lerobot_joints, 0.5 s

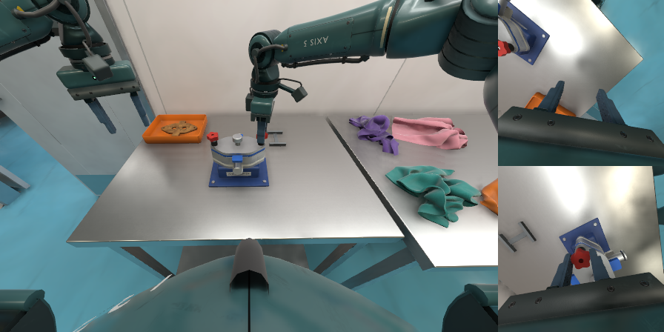R joints 120 8 -122 72 -53 76 153, 522 -38 157, 0 0 -100, -98 21 0, 31. L joints 111 53 -90 95 -76 106 -110, 458 284 232, -1 0 -100, -46 89 1, 60. Torso joints 365. Base. Head 0 45. Camera 111 0 436, 71 0 -70, 0 -100 0
{"right_j1.pos": 119.7, "right_j2.pos": 8.1, "right_j3.pos": -122.3, "right_j4.pos": 72.3, "right_j5.pos": -52.7, "right_j6.pos": 76.4, "right_j7.pos": 153.1, "right_grip.pos": 28, "left_j1.pos": 111.0, "left_j2.pos": 53.4, "left_j3.pos": -89.7, "left_j4.pos": 94.5, "left_j5.pos": -75.5, "left_j6.pos": 106.4, "left_j7.pos": -109.6, "left_grip.pos": 55, "t1.pos": 364.9, "forward.pos": 0.0, "left.pos": 0.0, "turn_left.pos": 0.0, "pan.pos": 0.0, "tilt.pos": 44.7}

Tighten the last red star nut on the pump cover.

{"right_j1.pos": 119.7, "right_j2.pos": 8.1, "right_j3.pos": -122.1, "right_j4.pos": 72.5, "right_j5.pos": -52.9, "right_j6.pos": 76.4, "right_j7.pos": 152.3, "right_grip.pos": 38, "left_j1.pos": 111.1, "left_j2.pos": 53.4, "left_j3.pos": -89.7, "left_j4.pos": 94.5, "left_j5.pos": -75.5, "left_j6.pos": 106.5, "left_j7.pos": -109.6, "left_grip.pos": 55, "t1.pos": 364.8, "forward.pos": 0.0, "left.pos": 0.0, "turn_left.pos": 0.0, "pan.pos": 0.0, "tilt.pos": 44.7}
